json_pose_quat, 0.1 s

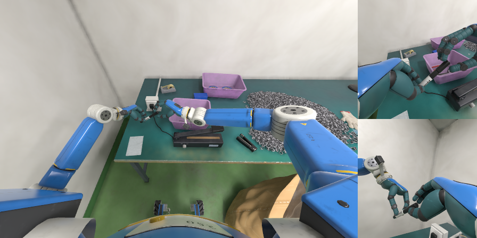R 570 113 303, 2 84 -54, 58 43 69, 21, tips 16 29 124, 21 63 124, 4 67 125. L 572 195 252, 0 -57 -82, -100 0 0, 6, tips 15 -38 123, 20 -58 124, 3 -58 123. Base. Head 0 49. Camera 132 1 754, 66 0 -75, 0 -100 0
{"right": {"position": [0.570, 0.113, 0.303], "rotation": [0.137, -0.269, -0.835, -0.460], "gripper": 0.021, "thumb": [0.016, 0.029, 0.124], "index": [0.021, 0.063, 0.124], "middle": [0.004, 0.067, 0.125]}, "left": {"position": [0.572, 0.195, 0.252], "rotation": [0.213, 0.675, -0.673, 0.213], "gripper": 0.006, "thumb": [0.015, -0.038, 0.123], "index": [0.020, -0.058, 0.124], "middle": [0.003, -0.058, 0.123]}, "base": [0.000, 0.000, 0.000], "head": [0.001, 0.850]}

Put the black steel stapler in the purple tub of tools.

{"right": {"position": [0.571, 0.098, 0.312], "gripper": 0.035, "thumb": [0.016, 0.019, 0.125], "index": [0.021, 0.074, 0.125], "middle": [0.004, 0.074, 0.125]}, "left": {"position": [0.571, 0.195, 0.252], "gripper": 0.000, "thumb": [0.019, -0.070, 0.106], "index": [0.020, -0.034, 0.111], "middle": [0.004, -0.051, 0.120]}}
